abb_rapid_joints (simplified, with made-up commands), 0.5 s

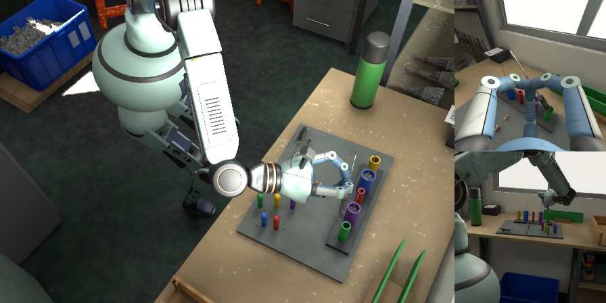R joints 53 53 76 101 74 -13, 561 -410 186, 93 31 -20, 18 -85 -49, 0, tips 0 -7 132, 7 4 132, -7 4 133. Torso joints 203. Base. Camera 498 -890 905, -23 55 -80, 96 28 -8
MoveAbsJ [52.9,52.7,76.4,100.7,74.4,-13.5], v10, fine, tool0;
g_MoveTo 0.0;
Set_thumb [0.0,-7.4,132.3];
Set_index [7.3,3.9,132.1];
Set_middle [-7.2,3.9,132.5];
Set_torso [203.5];
Set_base [0.0,0.0,0.0];

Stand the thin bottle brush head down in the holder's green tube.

MoveAbsJ [52.7,56.6,75.3,116.6,75.8,6.8], v150, fine, tool0;
Set_thumb [0.0,-5.2,130.9];
Set_index [3.7,1.8,129.6];
Set_middle [-3.1,1.4,129.3];
Set_base [0.1,0.1,0.0];
